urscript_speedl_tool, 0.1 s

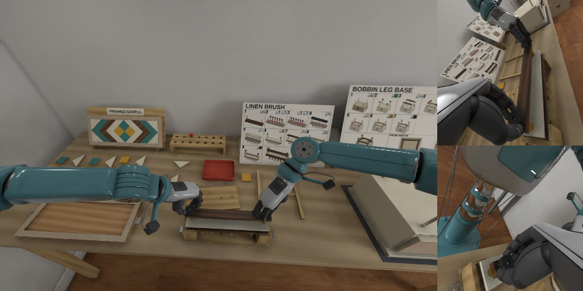R 148 504 249, -1 100 0, -84 -1 -55, 20, tips 16 30 124, 21 65 125, 4 65 125. L -89 502 262, -1 100 0, -82 -1 -57, 19, tips 14 -28 124, 21 -64 125, 4 -61 124. Base. Camera 1425, 0 67 74, 100 0 0

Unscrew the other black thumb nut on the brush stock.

speedl(in_tool([0.000, -0.002, 0.004, 0.04, -0.01, -2.04]), a=5) # right
rq_move(241) # right
set_thumb([0.000, 0.000, 0.000]) # right
set_index([0.000, 0.000, 0.000]) # right
set_middle([0.000, 0.000, 0.000]) # right
speedl(in_tool([-0.002, -0.006, -0.003, 0.04, 0.02, -2.07]), a=5) # left
rq_move(243) # left
set_thumb([0.000, 0.000, 0.000]) # left
set_index([0.000, 0.000, 0.000]) # left
set_middle([0.000, 0.000, 0.000]) # left
set_base([0.000, 0.000, 0.00])
